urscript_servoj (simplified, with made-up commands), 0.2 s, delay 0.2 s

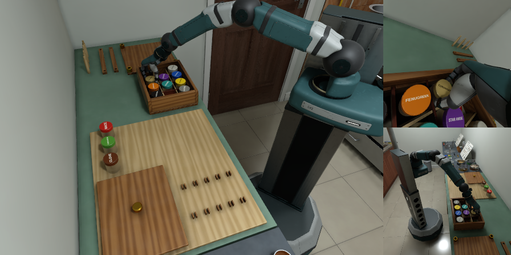R joints 84 69 57 17 5, 151 -748 74, 5 1 -100, 3 -100 -1, 34, tips 15 13 125, 15 80 125, 6 44 73. Torso joints 750. Base. Camera 921 7 767, -60 -40 -70, -56 83 1
servoj([1.4738, 1.2069, 0.9910, 0.3022, 0.0816])
rq_move(164)
set_thumb([0.015, 0.013, 0.125])
set_index([0.015, 0.080, 0.125])
set_middle([0.006, 0.044, 0.073])
set_torso([0.750])
set_base([0.000, 0.000, 0.0000])

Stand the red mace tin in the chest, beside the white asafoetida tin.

servoj([1.4493, 1.1196, 1.0463, 0.3264, 0.0629])
rq_move(148)
set_thumb([0.015, 0.009, 0.125])
set_index([0.015, 0.085, 0.125])
set_middle([0.006, 0.044, 0.074])
